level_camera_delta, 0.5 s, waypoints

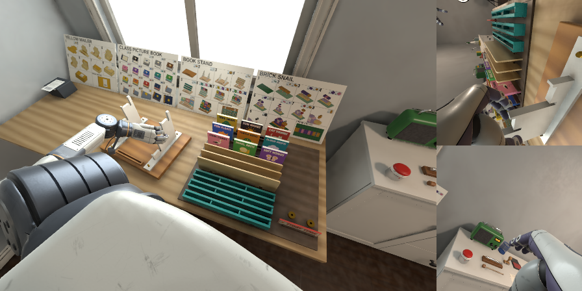R 594 372 47, 32 85 42, 50 -53 68, 96, tips 15 -12 123, 21 106 124, 4 106 125, -13 107 122, -28 104 102. L -267 622 539, 35 64 68, -88 -3 48, 33, tips 14 -23 125, 24 -71 125, 6 -71 125, -10 -40 66, -21 -39 59. Base. Head 37 52. Camera 749, 0 79 61, 100 0 0

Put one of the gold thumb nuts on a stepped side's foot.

R500500500500500500500t500500500i500500500m500500500r500500500l500500500 L536403479494495502505t500503500i500497500m500498500r500500499l500500500 B500500500
